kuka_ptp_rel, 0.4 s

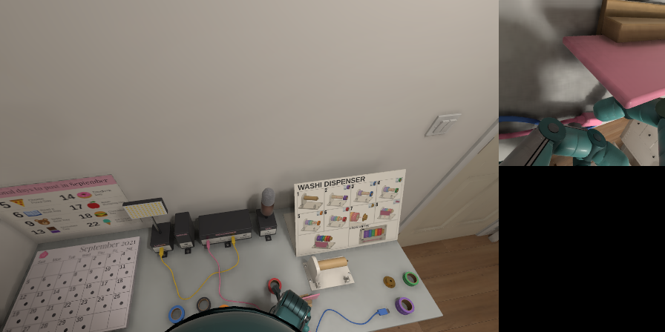R joints 44 -13 93 7 -83 69, 205 -203 0, -22 -49 -85, -34 -78 53, 31, tips 0 29 105, 18 11 136, -18 10 137. Torso joints 818. Base. Camera 108 -15 913, 67 -12 -74, -18 -98 0

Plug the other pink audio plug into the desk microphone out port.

PTP_REL {A1 0.00, A2 0.03, A3 -0.05, A4 0.00, A5 0.00, A6 0.01}
GRIP(22.8)
SET_thumb({thumb_x 0.0, thumb_y 0.1, thumb_z 1.0})
SET_index({index_x -9.2, index_y -5.2, index_z 1.9})
SET_middle({middle_x 9.1, middle_y -4.7, middle_z 2.3})
